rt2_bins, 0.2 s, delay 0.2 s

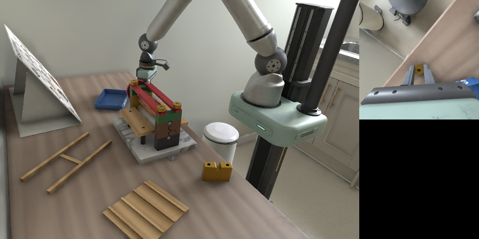R 406 -314 16, 0 -1 -100, 71 71 0, 23. Base. Camera 851 637 506, -48 -72 -50, -86 51 8

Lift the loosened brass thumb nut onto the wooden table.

0 128 128 128 128 128 128 255 128 128 128
